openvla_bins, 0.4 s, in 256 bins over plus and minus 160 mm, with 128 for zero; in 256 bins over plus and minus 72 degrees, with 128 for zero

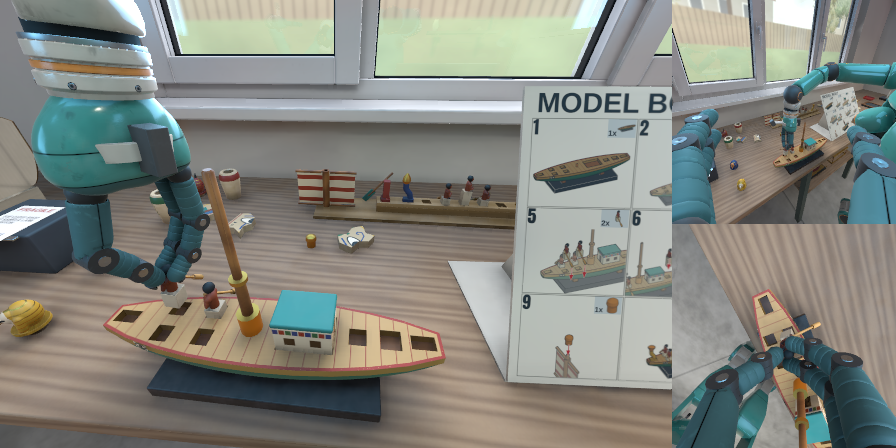R -165 41 243, -9 86 50, 42 -42 80, 0, tips 0 -9 146, 12 9 147, -12 6 147. L -391 -93 -120, 63 -32 70, 77 35 -53, 126, tips 0 75 145, 12 -74 147, -12 -74 147. Base. Head -20 33. Camera 290, 0 -84 -55

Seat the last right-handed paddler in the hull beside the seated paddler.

127 129 130 128 128 128 0 128 128 128 128 128 128 128 128 128 128 128 128 128 128 128 255 128 128 128 128 128 128 128 128 128 128 128 128 128 128
